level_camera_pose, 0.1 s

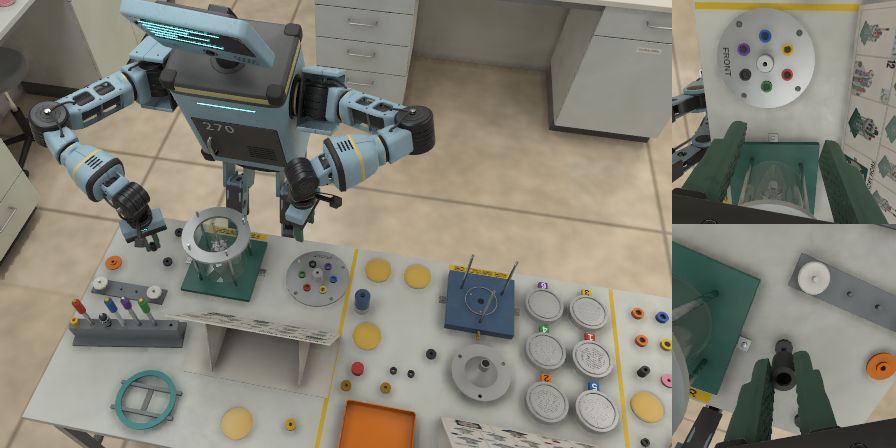R -522 1338 899, 0 100 0, -90 0 -43, 17. L -82 1223 876, -1 100 0, -40 -1 -92, 56. Base. Camera 1539, 0 81 59, 100 0 0
R369834475500600500410500457017 L480806469499600500460499408056 B500500500

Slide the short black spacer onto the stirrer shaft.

R380826477500600500410500457000 L480806469499600500461499408056
